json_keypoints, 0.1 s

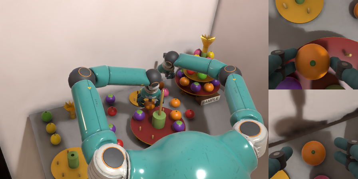R 776 -210 89, 56 -7 -83, -13 -99 0, 62, tips 0 -40 146, 12 39 147, -12 39 147. L 536 -60 112, 36 -15 -92, -38 -92 0, 46, tips 0 32 145, 12 -31 147, -12 -31 147. Base. Camera -392 331 967, 75 -25 -61, -27 -96 6
{"right": {"points": [709.3, -202.1, 188.6, 781.3, -169.6, 89.4, 770.9, -250.9, 89.1], "thumb": [0.0, -40.1, 145.6], "index": [11.5, 39.1, 146.8], "middle": [-11.5, 38.8, 146.6]}, "left": {"points": [493.2, -41.7, 223.1, 523.4, -90.4, 112.6, 548.5, -29.3, 112.3], "thumb": [0.0, 31.9, 145.3], "index": [11.5, -31.0, 146.8], "middle": [-11.5, -31.4, 146.8]}, "base": [0.0, 0.0, 0.000]}

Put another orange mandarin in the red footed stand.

{"right": {"points": [708.6, -201.2, 171.3, 780.7, -168.5, 72.2, 770.2, -250.2, 71.8], "thumb": [0.0, -39.6, 145.7], "index": [11.5, 38.7, 146.8], "middle": [-11.5, 38.4, 146.6]}, "left": {"points": [493.1, -41.7, 206.7, 526.0, -84.0, 96.1, 545.8, -35.7, 95.9], "thumb": [0.0, 31.4, 145.3], "index": [11.5, -30.5, 146.8], "middle": [-11.5, -31.0, 146.8]}}
